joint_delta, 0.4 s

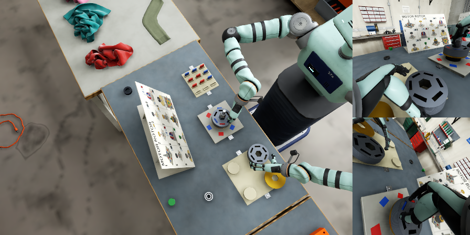R joints 76 47 -63 111 74 -89 76, 523 -65 102, 7 -11 -99, 88 47 1, 21, tips 13 16 104, 13 62 106, 6 37 56. L joints 87 77 -107 111 59 -2 83, 499 179 48, -11 -63 -77, -98 17 0, 81, tips 13 19 99, 18 -98 99, 3 -98 100. Torso joints 229. Base. Camera 930 186 1279, -14 -31 -94, -86 50 -4

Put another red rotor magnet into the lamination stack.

R468617497675520415678502t500499500i500501500m499500506 L500499501500500499500500t500500499i500500499m500500500 B500500500
